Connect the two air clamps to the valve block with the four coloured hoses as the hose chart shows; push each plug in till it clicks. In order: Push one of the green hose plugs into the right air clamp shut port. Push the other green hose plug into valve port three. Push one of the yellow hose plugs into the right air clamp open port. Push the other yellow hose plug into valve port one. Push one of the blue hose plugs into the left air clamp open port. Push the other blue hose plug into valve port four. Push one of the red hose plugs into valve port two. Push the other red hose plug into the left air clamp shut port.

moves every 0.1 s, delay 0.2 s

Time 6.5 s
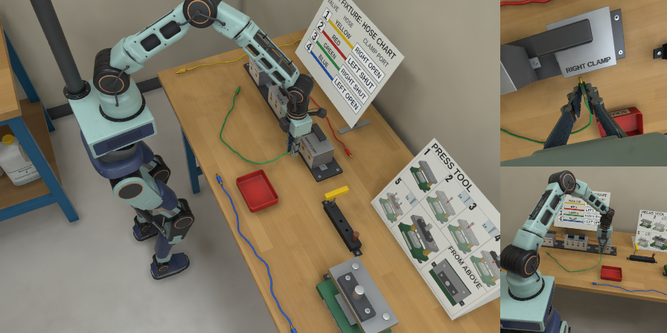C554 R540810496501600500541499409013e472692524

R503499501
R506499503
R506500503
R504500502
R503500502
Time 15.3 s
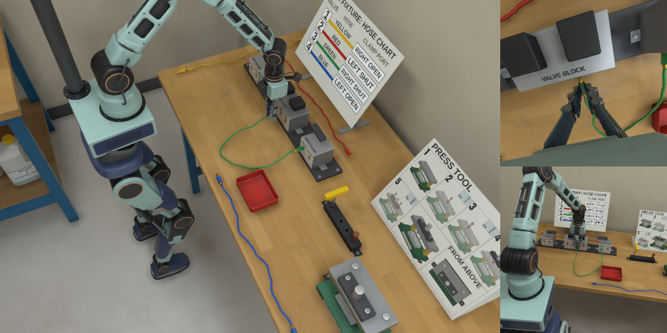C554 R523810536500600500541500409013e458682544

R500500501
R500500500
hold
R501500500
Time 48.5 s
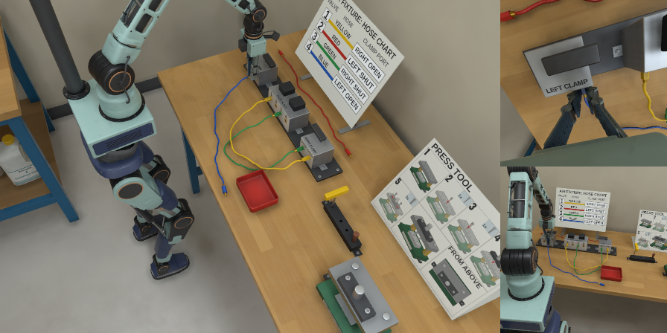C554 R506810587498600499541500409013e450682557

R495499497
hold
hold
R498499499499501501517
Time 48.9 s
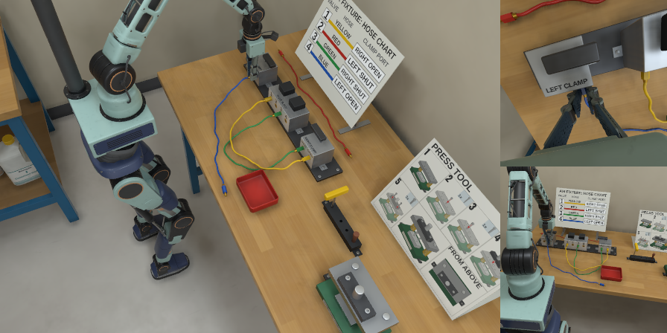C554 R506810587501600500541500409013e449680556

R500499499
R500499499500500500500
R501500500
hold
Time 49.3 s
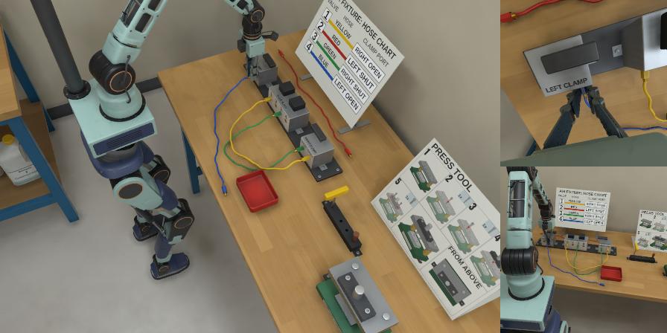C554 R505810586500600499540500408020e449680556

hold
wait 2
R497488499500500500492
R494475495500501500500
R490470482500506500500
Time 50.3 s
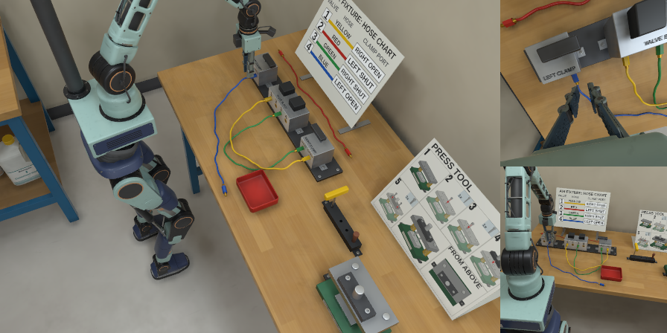C554 R502799579501600500532500405022e441672549

R491500449499524501500
R490500447499525501500
R491500447499526500500
R491500448499526500500
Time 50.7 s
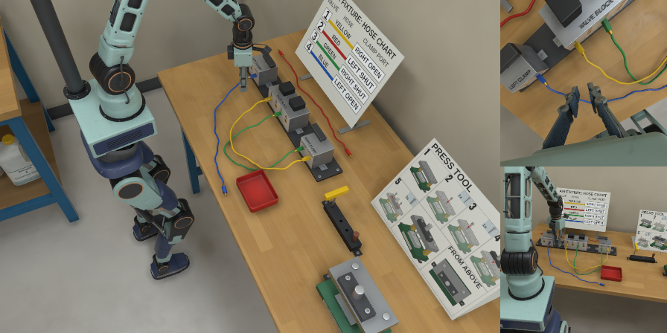C554 R497797556500600500499500400022e435666540

R490500448500527500500
R491500448500527500500
R491500448499527501500
R491500448499527501500
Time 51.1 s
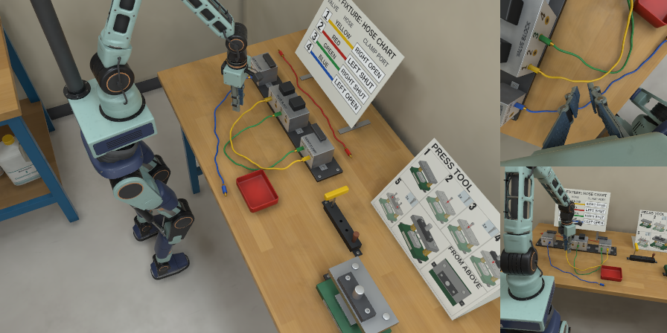C554 R494797536500600500464500407022e432663533

R490500448499527500500
R490500448499525500500
R491500448499524500500
R491500447499523500500
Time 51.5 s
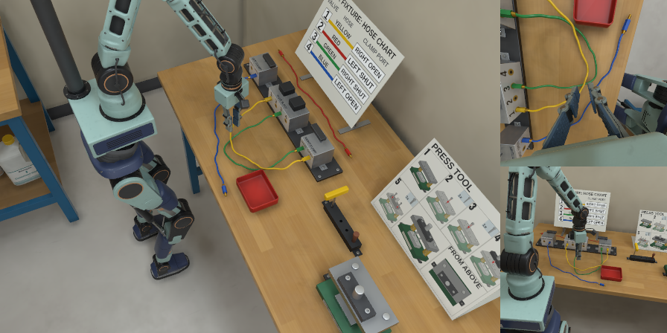C554 R489797509500600500426500433022e432662527

R491500449499521500500
R491501449500519500500
R491505449500516501500
R493518457499509501500
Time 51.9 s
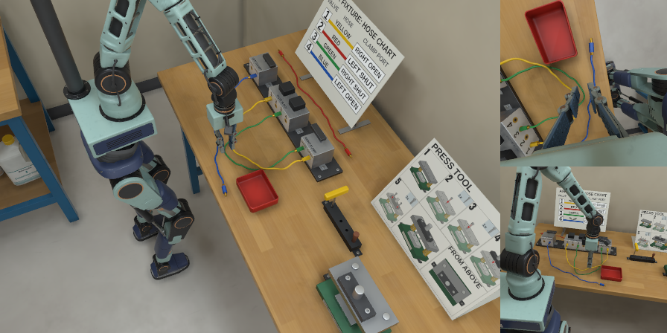C554 R485797489500600500409500459022e435663521

R495530470
R497532483
R498525494
R499514500
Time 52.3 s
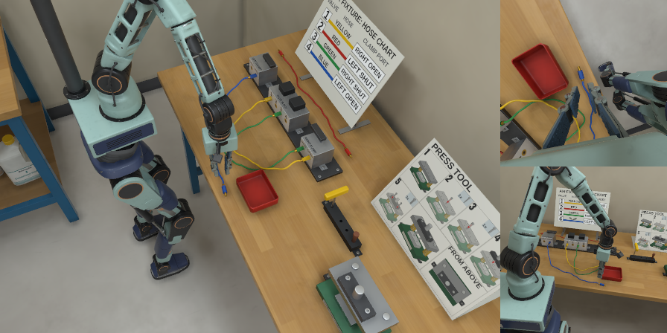C554 R482804468499600500403499478022e446669513

hold
hold
hold
R504508500500500499500
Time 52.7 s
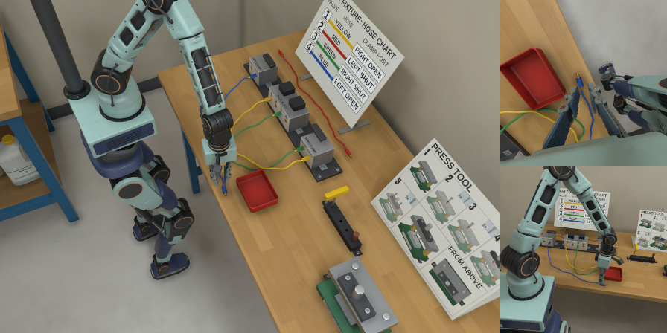C554 R481811466499600500403499477022e450672510

R506517500
R505521499
R504519500
R502514500
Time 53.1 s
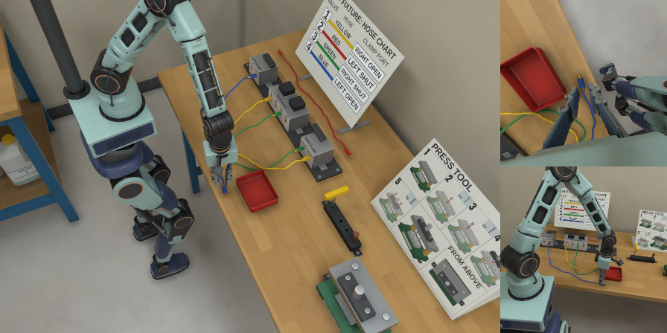C554 R482814466500600500403500477022e453674509

R500509500
R500505500
hold
hold
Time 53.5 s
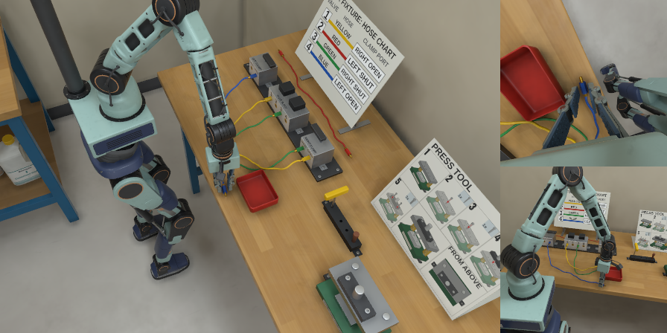C554 R483821466500600500403500477022e457678506

hold
R500500500500501500478
hold
hold
hold
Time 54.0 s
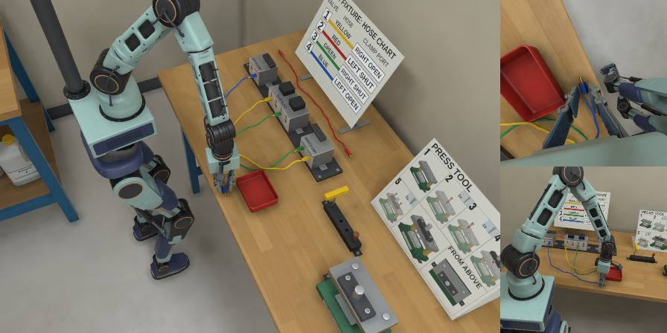C554 R484822466500600500402500478022e457678506

hold
hold
R500493500
R500480500
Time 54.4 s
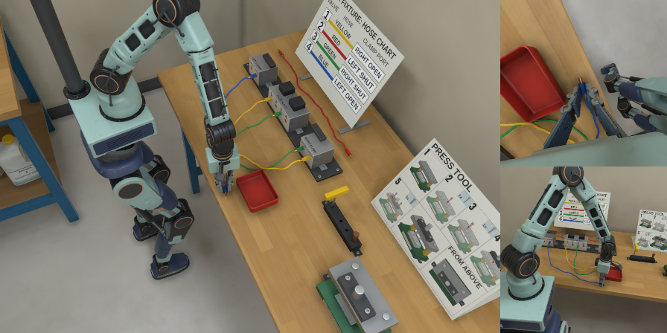C554 R484822466500600500402500478013e457678506

R499465501
R500453501
R502448503500495500500
R505446507500486501500
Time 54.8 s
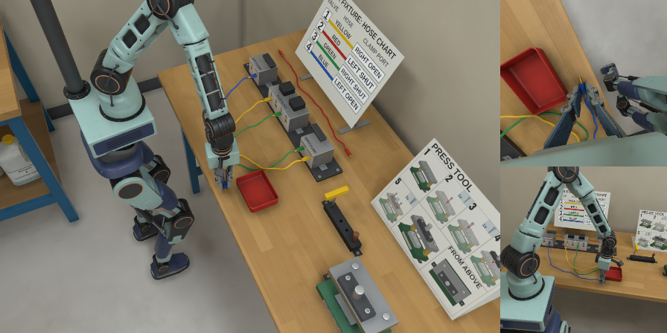C554 R484816466501600500402500478013e452673510

R510452515500479501500
R517463526500474501500
R524475537500470501500
R528489544500468501500
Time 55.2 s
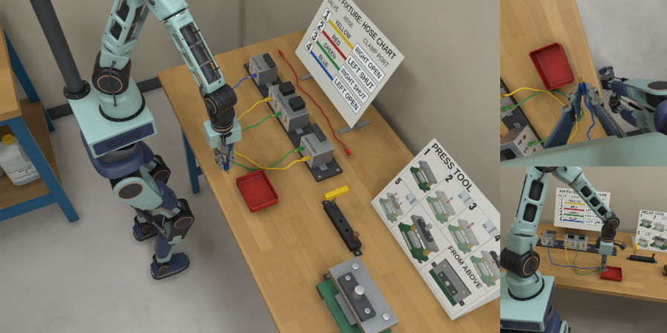C554 R486791470501600500408501461013e436664516

R530499546500467500500
R531501547501465500500
R530500547501465500500
R531499547501465500500
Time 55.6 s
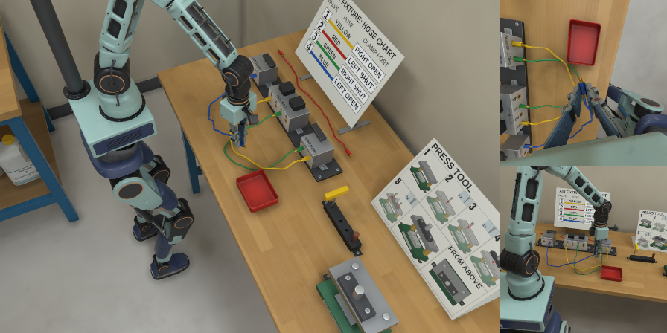C554 R497784488501600499437500423013e433663520

R530502545500467499500
R530507544500468499500
R529517542501469500500
R525529534501471500500
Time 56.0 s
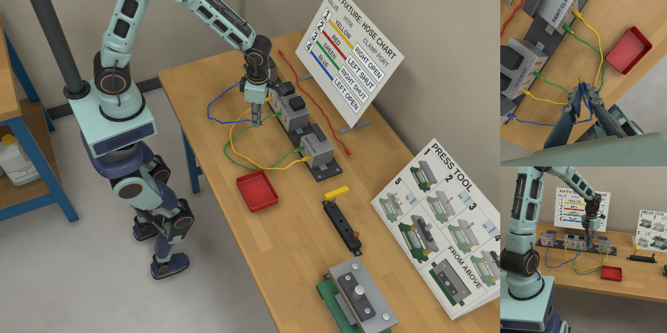C554 R511784508500600500485500401013e439665525

R520539524501475499500
R514545514501481499500
R510541507501488499500
R509529503500495499500
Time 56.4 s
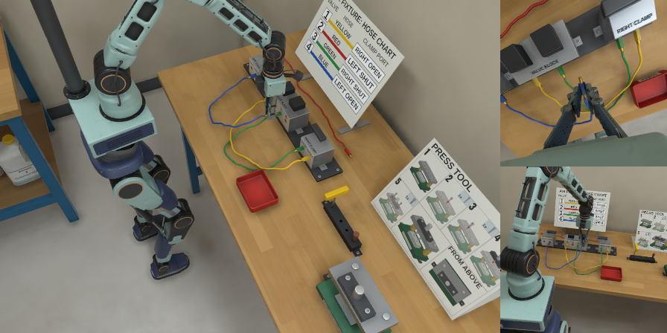C554 R522796524500600500529500404013e452673529

R506516502500499499500
R503506501
hold
hold
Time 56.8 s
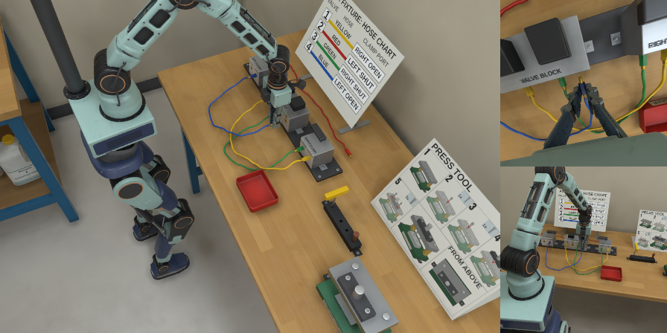C554 R526810526500600500540500408013e461681529

hold
R503501502500499500500
R506502503
R506502503
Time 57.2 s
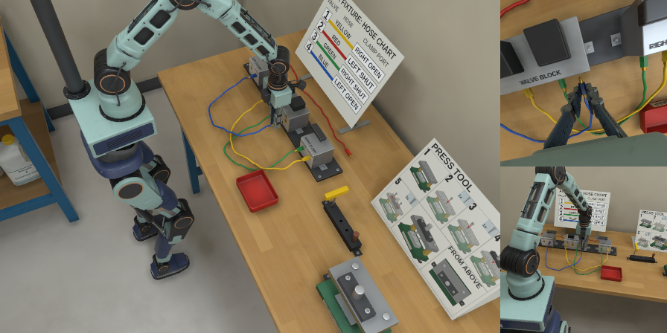C554 R526810526501600501540500408013e461681529

R505501502
R504500502
R504500502
R505500503
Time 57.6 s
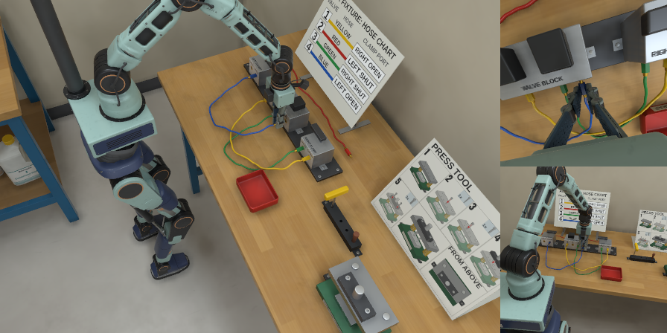C554 R529811527501600500541500409013e462682530

R507500503
R509500504
R511500504
R511500504
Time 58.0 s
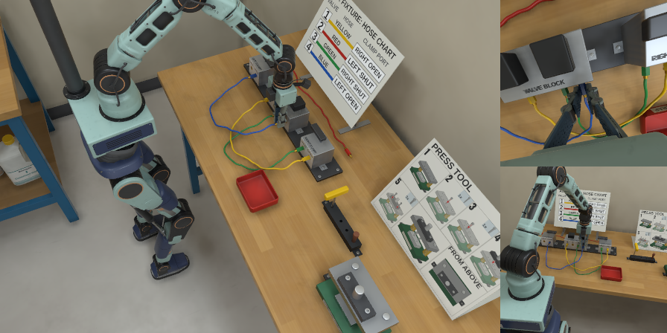C554 R530810528500600500541500409013e463683530

R512501505
R512501505
R509501503
R502501500
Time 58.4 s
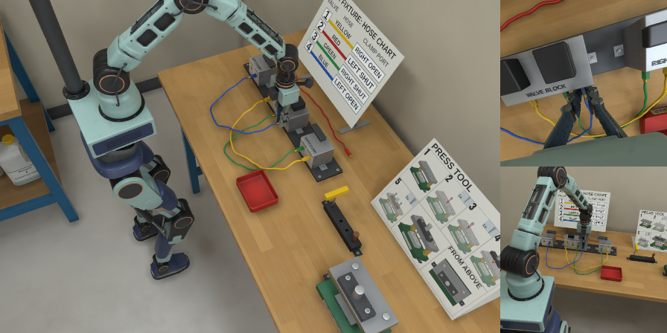C554 R532810529499600500541501409013e465685530

R497501498
R496500498
R496500498
R496500498
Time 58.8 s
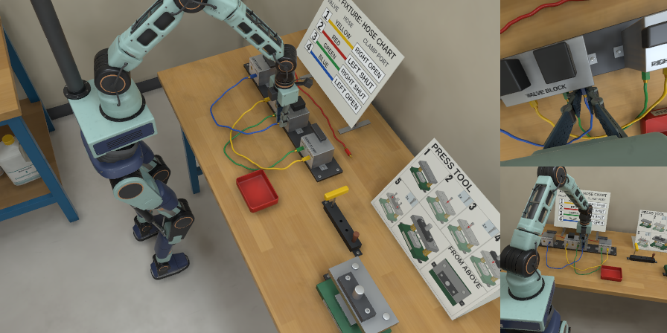C554 R532810529502600501541500409013e464684530

hold
R496500498500500501517
R498500499
R500500500
R503500501
hold
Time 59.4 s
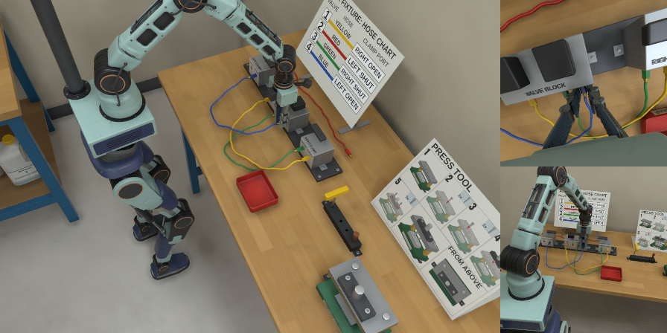C554 R531810529501600501541500409022e464684530

hold
hold
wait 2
R498487499e493494504
R496472499499499500500e485486503
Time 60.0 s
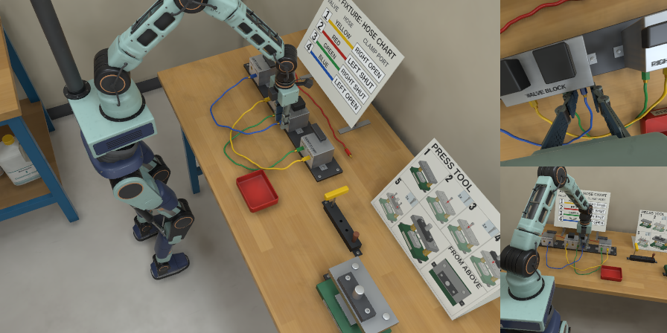C554 R532810529501600501541500409030e464684530

R495459500499495500500e479481498
R495453504500491500500e476480497
R496455517500488500500e478483502
R497463532499486500500e484488507
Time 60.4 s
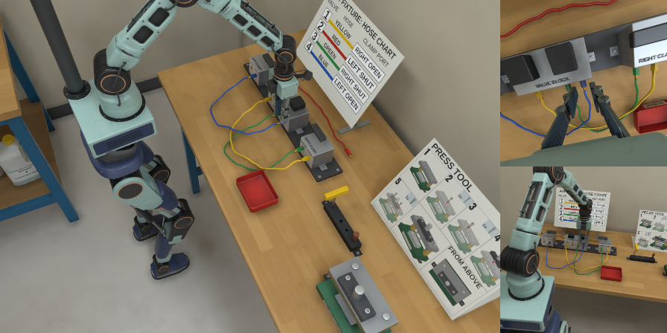C554 R530800529501600500544500410030e458679530

R500479545498484501500
R503492552499482500500
R503500555499482500500
R503501555499482500500
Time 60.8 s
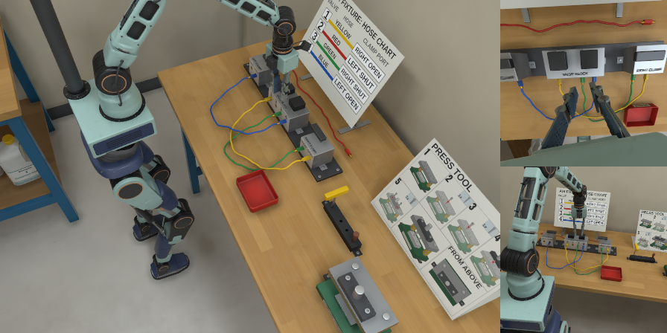C554 R529783541502600499561498421030e451673533

R503501556500480500500
R503501555500480499500
R503500554500480499500
R503500555500480499500
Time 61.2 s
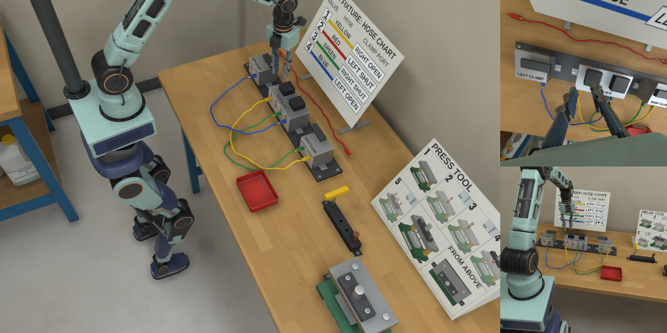C554 R531783566502600498582498442030e453677541

R503501554500480499500
R503501554500480498500
R503500554500480498500
R503501555500480499500
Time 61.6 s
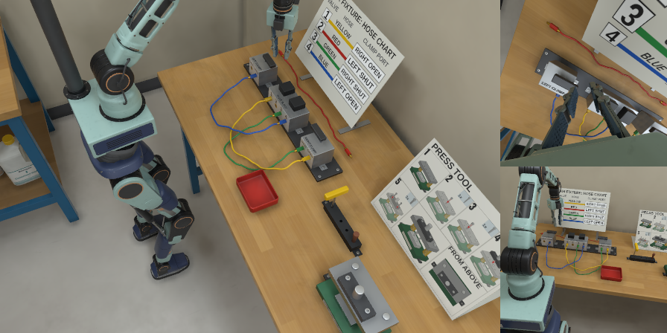C554 R532784590504600498595496470030e457684551

R504505554500482499500
R504510552501482499500
R504523544501483499500
R505537535501483498500
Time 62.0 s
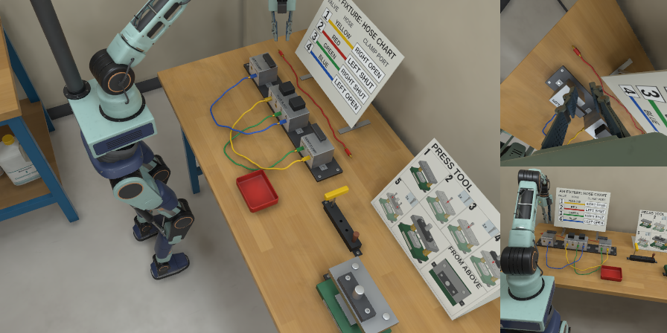C554 R533784611505600499600495496030e462697562

R505546523501485498500
R505547513501487499500
R504540505501490499500
R503530501501493499500
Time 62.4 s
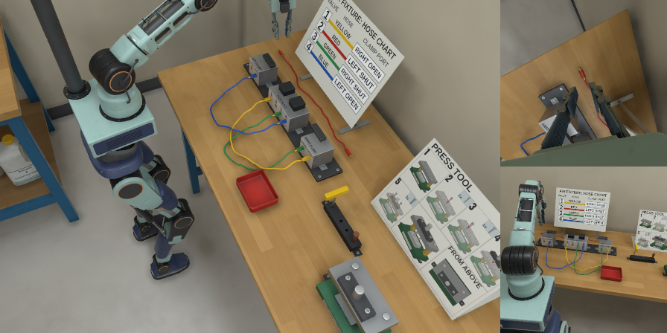C554 R535796629506600501597493522030e466714571

R501515500
hold
hold
hold
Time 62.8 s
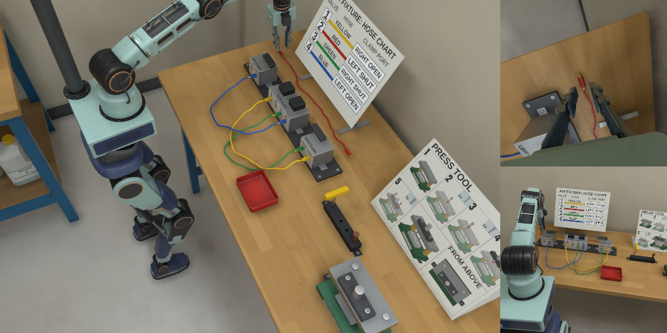C554 R536812631507600502593492535030e468721572

R500508500500499500500
R499516500500498500500
R500518500500498500500
R501516500
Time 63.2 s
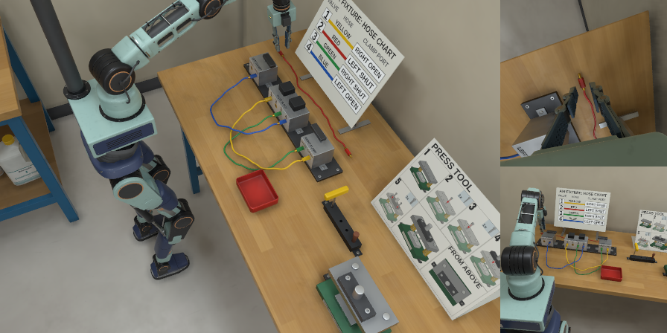C554 R536813631507600503593492536030e468721572

R501513501
R501509501
hold
hold
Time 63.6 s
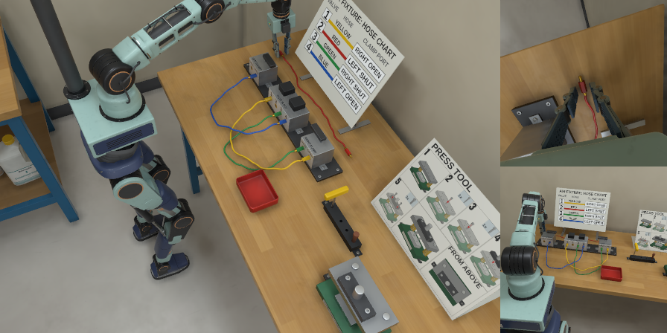C554 R536820631507600503592492537030e469725573

hold
R500501500500499500470
hold
hold
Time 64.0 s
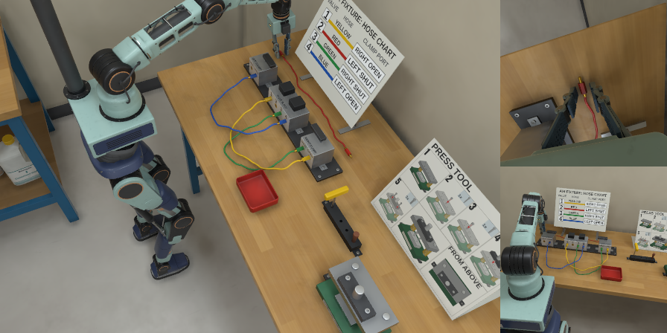C554 R536821631507600503592492537030e469726573

R500500500
hold
hold
R499498500
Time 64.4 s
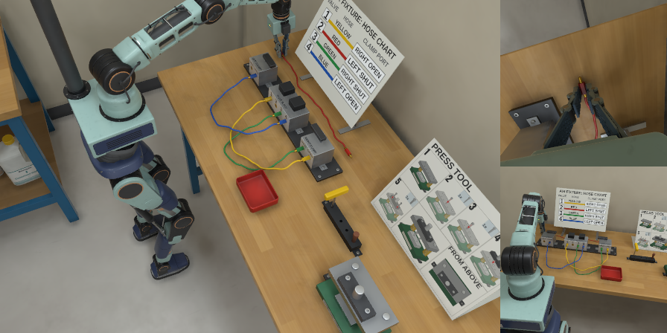C554 R536821631507600503592492538013e469726573

R498487500500501500500
R494475499
R480468498500503500500
R464469497500506500500
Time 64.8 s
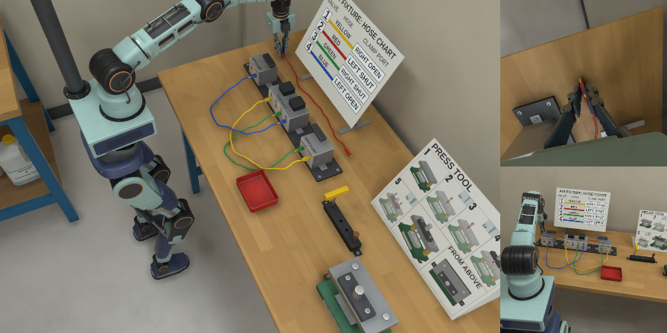C554 R536819631507600503592492538013e469724572

R453476496500508500500
R448486495499508501500
R446494495499508502500
R446496496499509502500
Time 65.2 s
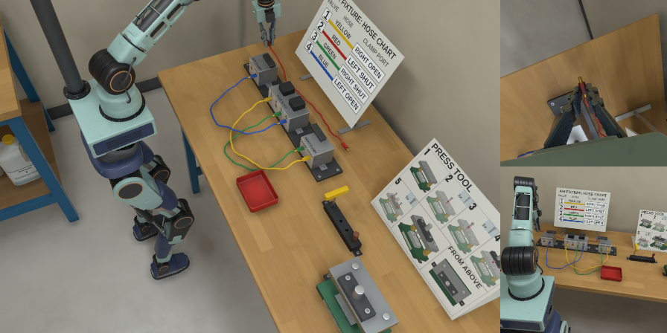C554 R519806629509600503595491529013e460702570

R445496496499510501500
R445496496499510501500
R445496495500510502500e468478500
R446496495500510502500e469480499
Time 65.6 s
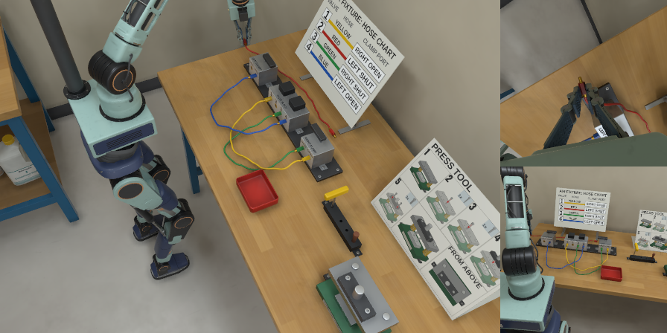C554 R498804628508600502598492517013e447688569

R446496496499511501500
R447496496499511501500
R446496496500511501500
R447496496500511501500
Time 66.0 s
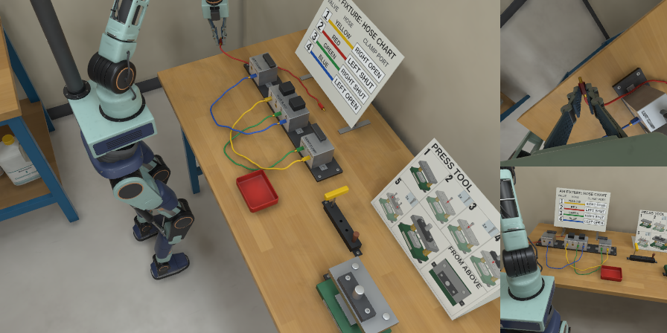C554 R471803626507600500600493499013e433678568

R447495494499511502500
R448494489499511502500
R454491479500512501500
R465488469500512501500
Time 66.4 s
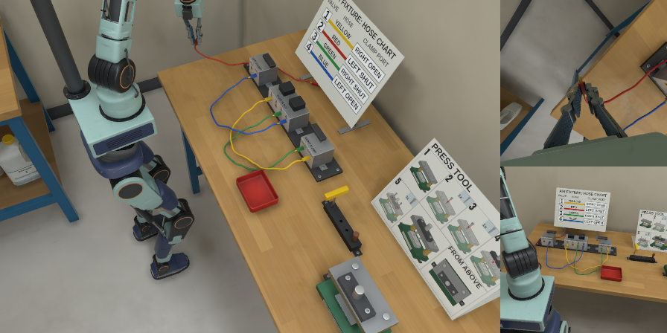C554 R447801623506600499598494482013e420672565

R491486462500511502500
R515486457499512502500
R532487458499512502500
R538489462499512501500
